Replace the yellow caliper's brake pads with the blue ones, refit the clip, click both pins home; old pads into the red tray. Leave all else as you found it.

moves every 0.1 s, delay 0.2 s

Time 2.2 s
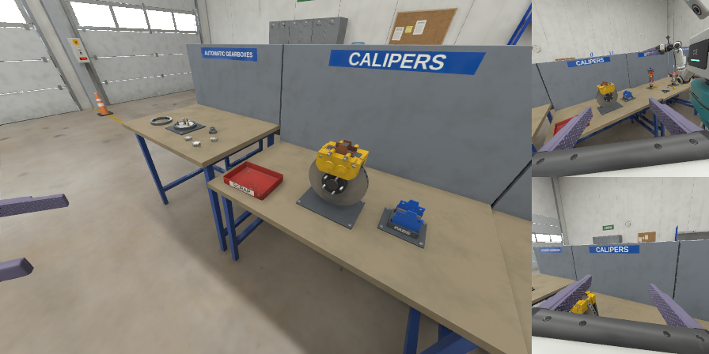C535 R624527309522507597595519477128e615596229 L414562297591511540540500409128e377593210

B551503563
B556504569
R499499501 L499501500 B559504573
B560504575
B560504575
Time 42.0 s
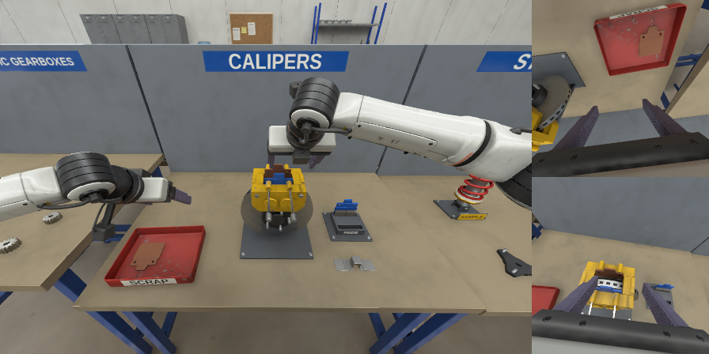C535 R521574363501576565600500499100e589535290 L433593353500576565400500500099e374544262

R550501508 L540469512
R549503508e531503480 L543473512501501500500
R548508509e528504480 L545477512502501500500
R546514509e524507481 L547482512
R543522509 L549487512502500500500
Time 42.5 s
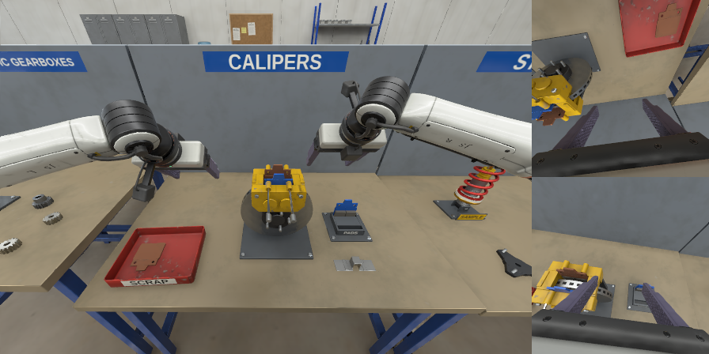C535 R549576367501576564600500499100e607539279 L456577359501574567400500501099e390537278

R540529510 L550492511
R534534510 L550496511502500500500
R528539509 L551499510
R523543509 L551500510502501499500
R520545508 L550501510
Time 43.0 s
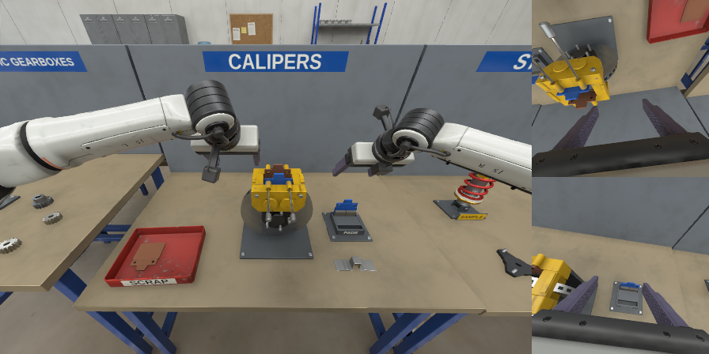C535 R569592372501577564600500499100e616546271 L484572365501573569400500501099e415533290

R517546508 L545505511502500500500
R515545508e499514499 L538509512502500500500
R513538507e497510502 L526516512
R510530505 L513522513
R507521503 L505523513
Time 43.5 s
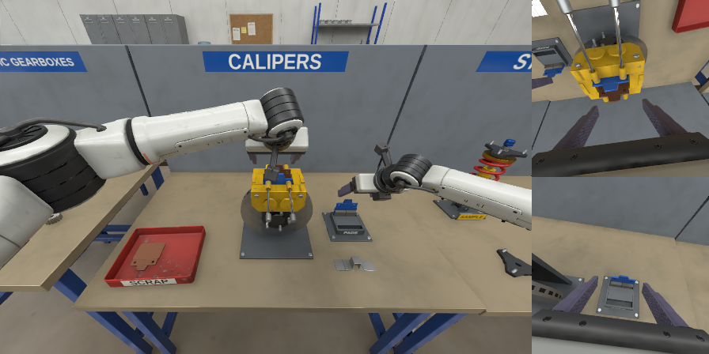C535 R579617377501577564600500499100e616554269 L507577371501571570400500501099e437535294

R504513502 L501522510
R502505501 L500516508
L500511505
L500505502
L500502501
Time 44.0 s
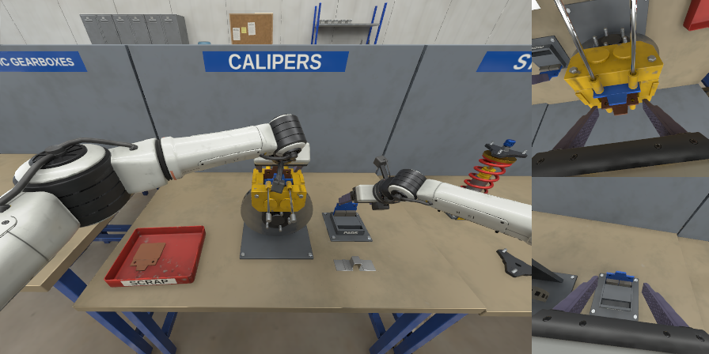C535 R581623378501576564600500499100e616557270 L508587376501571571400500501099e441540294

hold
R500500500 L500500500
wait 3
R500501501
hold
hold
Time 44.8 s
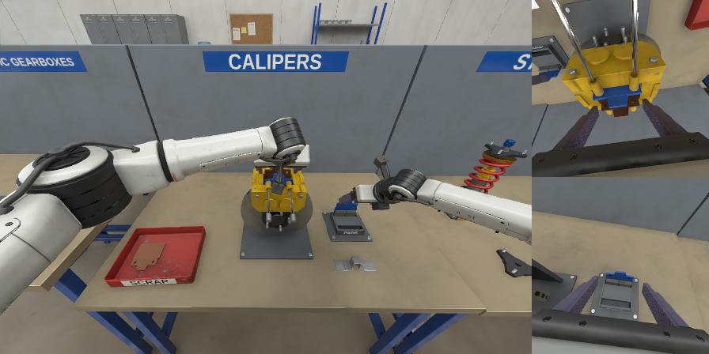C535 R581623378501576564600500499100e616557270 L508587376501571571400500501099e441541294

hold
R500503503 L500500500500500500460
R500508508 L500500500500500500460
R499516515 L500500500500500500460
R499522521500501500500 L500500500500500500460
R500524522 L500500500500500500490
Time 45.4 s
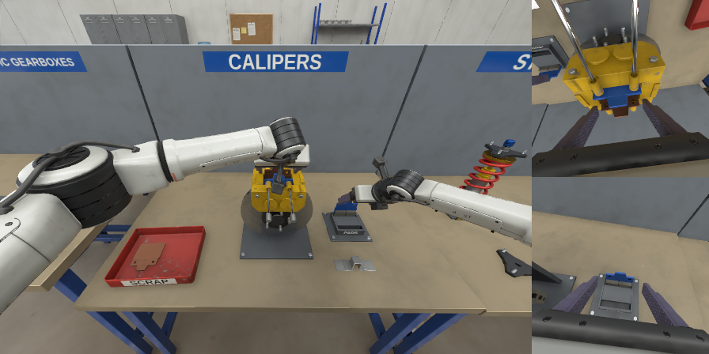C535 R581626381501576564600500499100e612558273 L508587376501571571400500501084e440541294

R500522519 L500500500500500500490
R500517514 L500500500500500500490
R500511509
hold
R500501501
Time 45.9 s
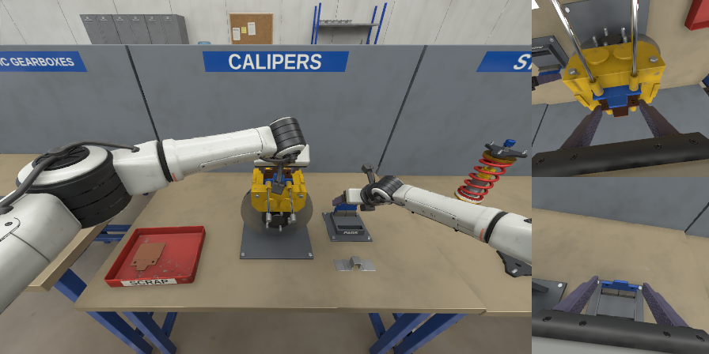C535 R581638390501577564600500498100e603564279 L508587376501571571400500501084e440540294

R501500500
hold
hold
R500500500500500500460 L500495500
R500500500500500500460 L500489500
R500499500500500500460 L500476500
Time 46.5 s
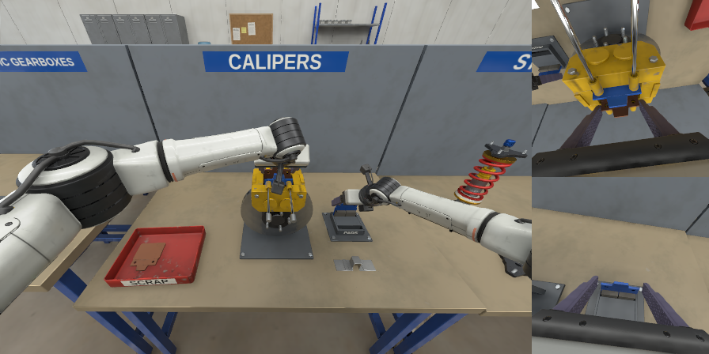C535 R581638391501576564600500498100e603564279 L508587376501571571400500501084e440540294

R500498499 L500462500
R500498498500500500460 L500455499
R500498499500500500490 L500452497
R500498499500500500490 L498455497
R500498499500500500490 L495461498502499499500
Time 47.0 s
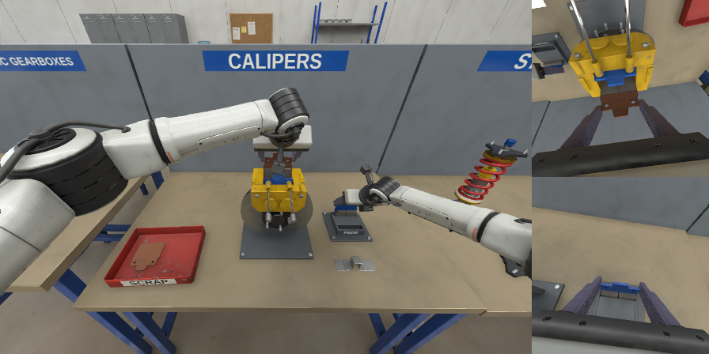C535 R581639391501577564600500498084e602564279 L508572376501572569400501501084e442532293

L487477497500496496500
L478489500500493493500
L469492500500490491500
L463491499499489490500e469507499
L461492499499488489500e468508498
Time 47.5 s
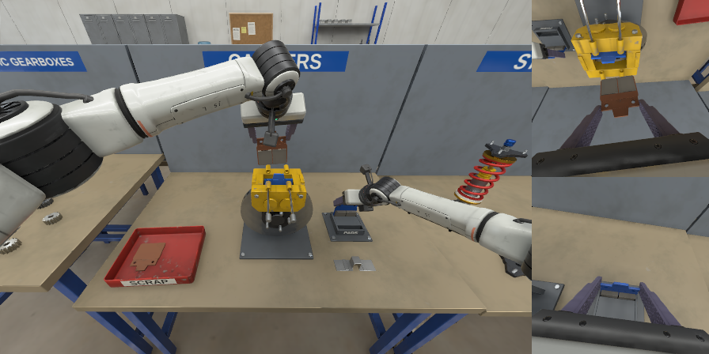C535 R581639391501577564600500498084e602564279 L499559376501571571401510491084e434527292

L460495500499487488500e468506496
L462498499499486487500e470506495
L464501499499486487500e472506494
L467503499499487488500e475508494
L468505499499487488500e477509494
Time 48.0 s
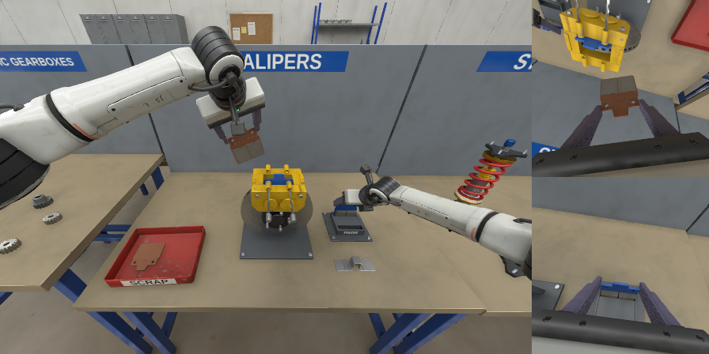C535 R581639391501577564600500498084e602564279 L477557376501572569411533467084e417531290

L468506500499486488500e478508493
L469507500499486488500
L470507499499487488500
L471508498500487488500
L472511498500486488500
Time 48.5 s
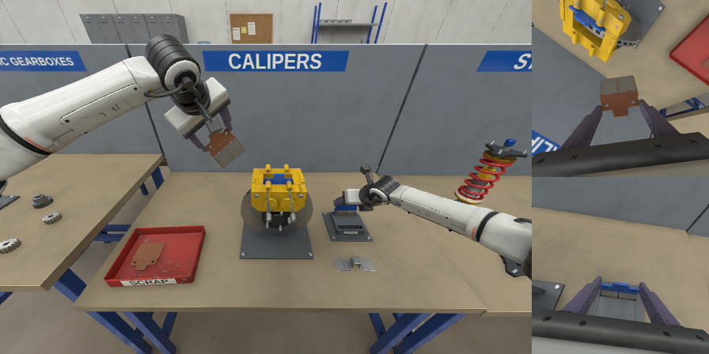C535 R581638391501577564600500498084e602564279 L460561376500574568433550446084e404536286

R500498499 L474512497499486488500
R500495499 L475513496499487488500
R500491499 L476514496499486488500
R500484500 L478515496500486488500
R500478500 L479517495500486488500
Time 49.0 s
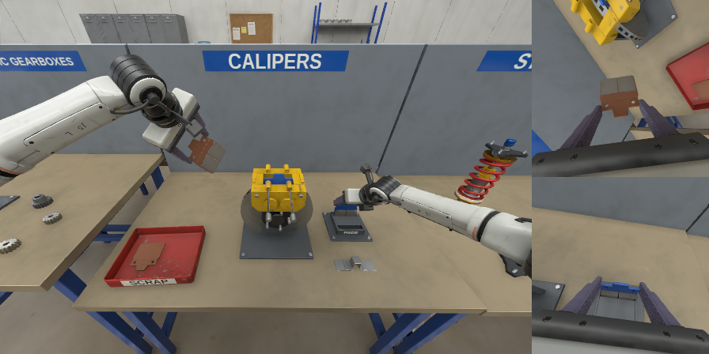C535 R581637391501577564600500498084e603564279 L445568375500575566463561430084e394543281

R499474499 L480519494499486488500
R497471498e507485498 L481519494499487488500
R493466496e507483499 L483520494500487488500
R489463494e507484498 L483521493500486489500
R486461493e506484498 L485522493499486489500
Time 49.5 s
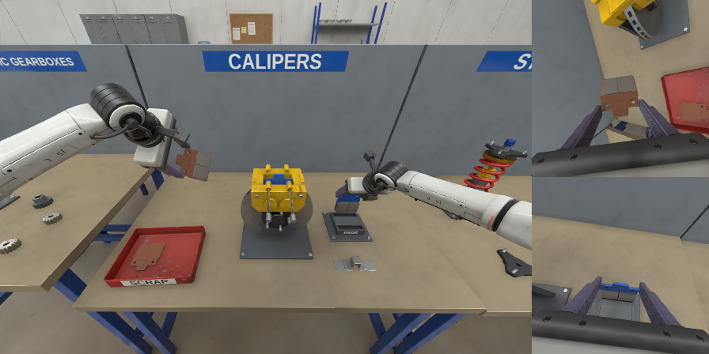C535 R579623390501577564600500498084e606557278 L434580373500576565497565424084e386550275

R485460492 L486522492499486488500
R484460492 L488522491500486488500
R485460492 L489522490500486488500
R485460492 L490523489500486488500
R485461492 L492523489500486489500
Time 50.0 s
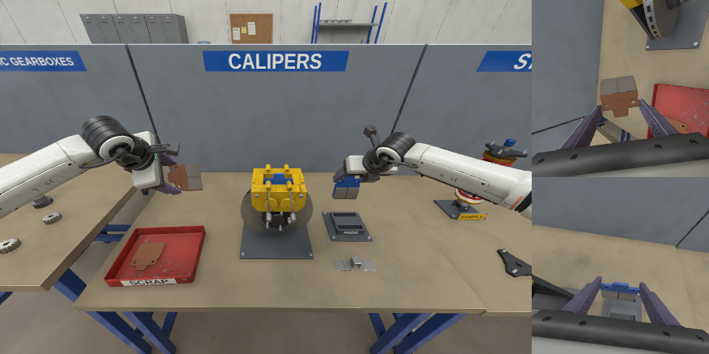C535 R571601386501577564600500498084e608548278 L427593368499577564532561427084e381557269

R482461492501499500500 L494524488499486489500
R480462492 L495524487499486488500
R478464491 L497524486500486488500
R474465490 L497524486500486489500
R472469490e487481508 L498525485500486489500
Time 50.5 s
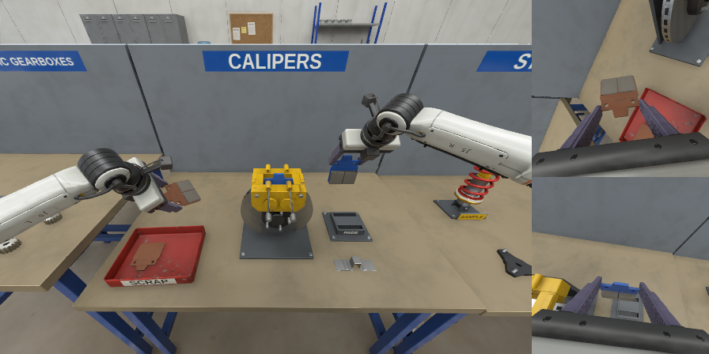C535 R561580382501577564600500499084e606540280 L423607362498578562563549440084e377564262

R469472491 L497524485500485489500
R466476491 L498524485500485489500
R463479491 L500523486500486489500
R462484490 L499523485500486489500
R461488491 L498523484500486489500
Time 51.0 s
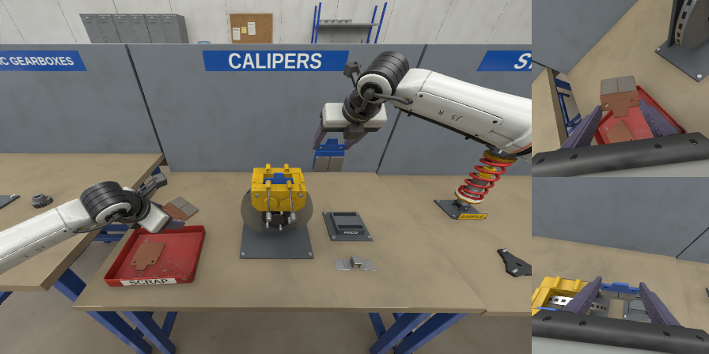C535 R543566377501577564600500498084e597531285 L422621354498579561586533461084e375570255

R459492491 L500523484500486488500
R459495491 L500522485500485489500
R460498492 L500521485500485489500
R463500493 L500521485500487489500
R469500494 L499518487500489491500
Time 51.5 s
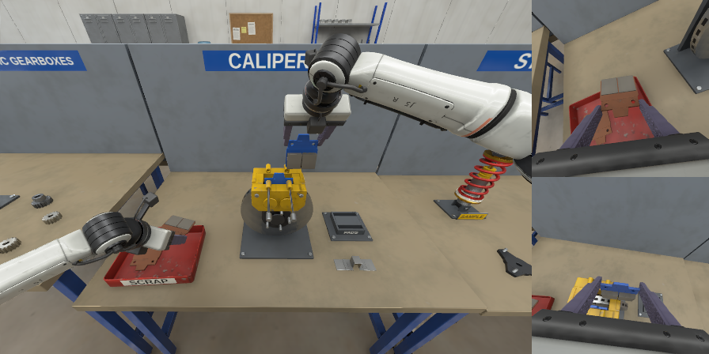C535 R520562372501577564600500498084e582528291 L422634345498580560599512488084e374576249

R476499495 L500514490500490493500
R485499496 L501509493500493496500
R491499497 L501505495500496497500
R496499499
hold
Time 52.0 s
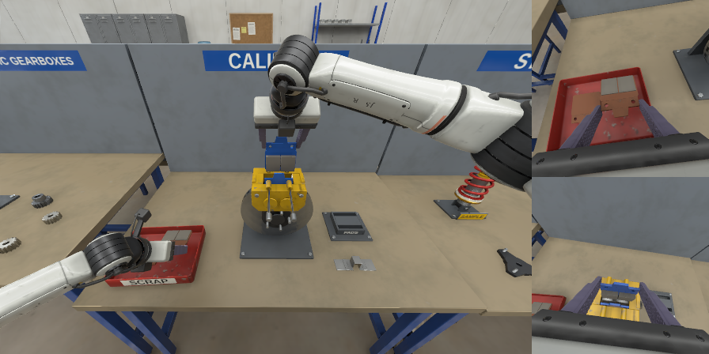C535 R508563370501577564600500499084e573527294 L422641340498581559600500504084e374579245

hold
R500499499
hold
hold
hold
R500498499
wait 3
R501502502 L500503499
R501506506 L500508498
R500512511499501500500 L500516497
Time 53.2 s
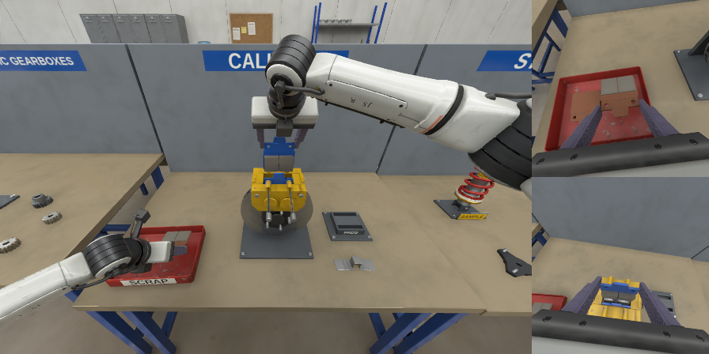C535 R508563370501577564600500499084e573527294 L422641340498581559600500504084e374579245

R500514514 L501522497501500501500e506508499
R500513510 L500524498e507509500
R501511505500500500500 L501521498e506509500
R500509502 L500514499e505507500
R500507501 L500509499e504504501
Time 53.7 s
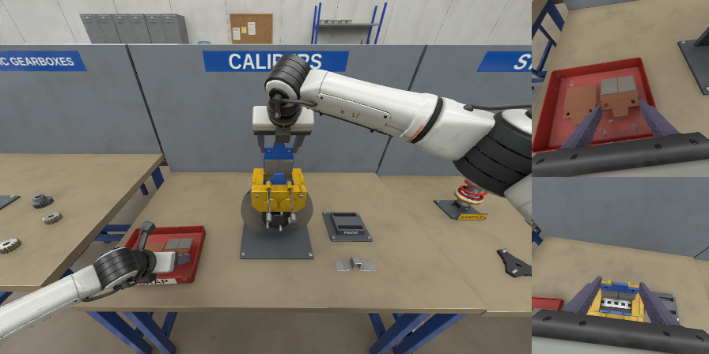C535 R508570376502577563600500498084e571531295 L422653339497581559600501504084e376584243

R500508500 L500503500e502502501
R500508500 Le501501501
R500507500
R500506499
R500504499
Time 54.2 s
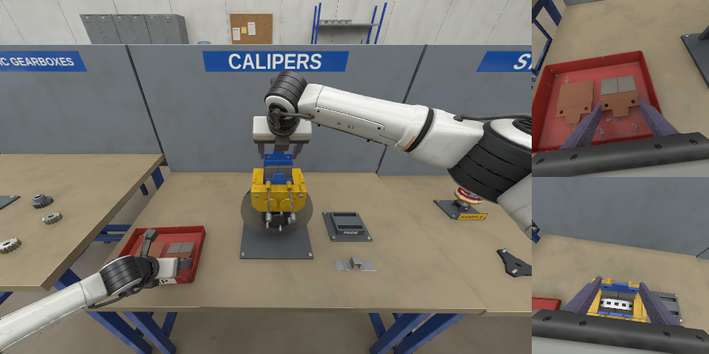C535 R508575377502578563600500498084e571534295 L422656339497581559600500504084e376585243

hold
hold
R500498499
R500499499 L500505501500499500515
R500502499
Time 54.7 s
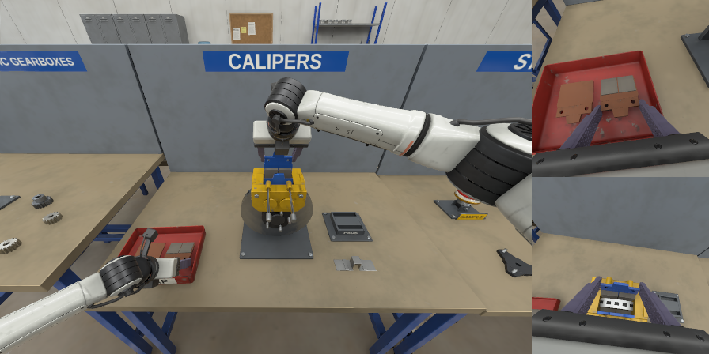C535 R508577377502578563600500498084e571534295 L422656339498581559600500504084e376584243

R500507500
R500512500
R500514500 L500502499
R501516499
R501515499
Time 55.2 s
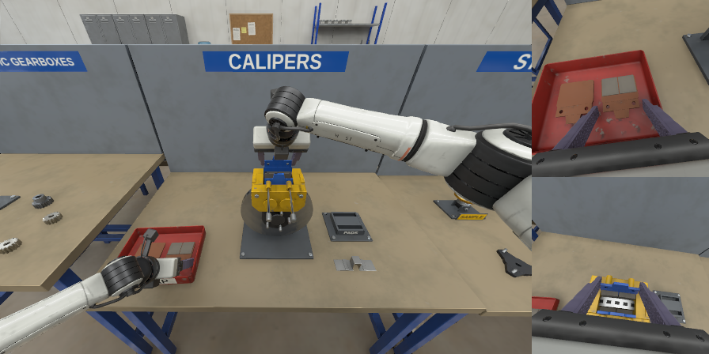C535 R508582377502577563600500498084e571537296 L422657340497580559600500505099e377585243

R500512500
R499509500
hold
R500500499
hold
